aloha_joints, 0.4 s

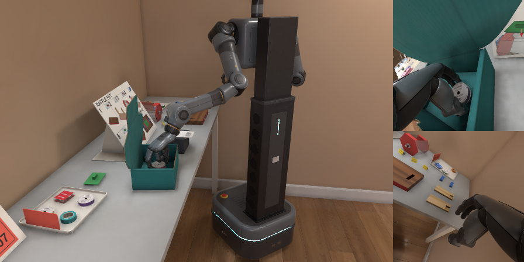R joints -10 25 -34 139 14 -78 4, 390 -77 152, 0 1 -100, 76 64 0, 50, tips 17 14 124, 27 80 125, 6 80 124, -13 40 67. L joints -45 7 72 82 35 -44 16, -229 703 31, 0 1 -100, 20 -98 -1, 53, tips 17 -13 123, 27 -81 124, 6 -82 125, -14 -42 57. Torso joints 729. Base. Camera -1315 1121 622, 82 -45 -36, -49 -87 -2
[-0.784, 0.115, 1.251, 1.425, 0.603, -0.769, 0.282, 0.55, 0.017, -0.013, 0.123, 0.027, -0.081, 0.124, 0.006, -0.082, 0.125, -0.014, -0.042, 0.057, -0.170, 0.434, -0.602, 2.424, 0.251, -1.367, 0.062, 0.52, 0.017, 0.014, 0.124, 0.027, 0.080, 0.125, 0.006, 0.080, 0.124, -0.013, 0.040, 0.067, 0.729, 0.000, 0.000, 0.000]

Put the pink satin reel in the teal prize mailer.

[-0.854, 0.080, 1.280, 1.590, 0.631, -0.885, 0.318, 0.71, 0.017, -0.003, 0.124, 0.028, -0.090, 0.124, 0.006, -0.090, 0.125, -0.014, -0.041, 0.062, -0.170, 0.435, -0.601, 2.424, 0.252, -1.366, 0.061, 0.53, 0.017, 0.013, 0.124, 0.027, 0.080, 0.125, 0.006, 0.081, 0.124, -0.013, 0.040, 0.067, 0.729, 0.000, 0.000, 0.000]
